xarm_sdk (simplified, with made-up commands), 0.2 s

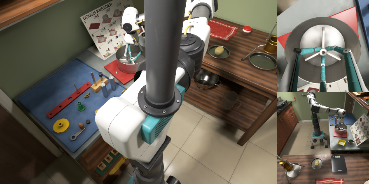R 475 -481 886, 3 3 -100, 88 48 4, 17, tips 0 -14 198, 13 9 199, -14 9 198. Base. Camera -143 191 1677, 42 -48 -78, -79 -61 -5
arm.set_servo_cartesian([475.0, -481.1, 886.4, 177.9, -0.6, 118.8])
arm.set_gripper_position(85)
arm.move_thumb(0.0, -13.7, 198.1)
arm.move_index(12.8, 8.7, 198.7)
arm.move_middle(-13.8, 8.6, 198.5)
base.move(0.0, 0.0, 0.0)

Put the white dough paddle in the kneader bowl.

arm.set_servo_cartesian([475.2, -480.3, 885.9, 177.9, -0.6, 118.8])
arm.set_gripper_position(103)
arm.move_thumb(0.0, -15.9, 198.3)
arm.move_index(14.4, 9.8, 199.1)
arm.move_middle(-15.7, 9.8, 198.7)
base.move(0.0, 0.1, 0.0)
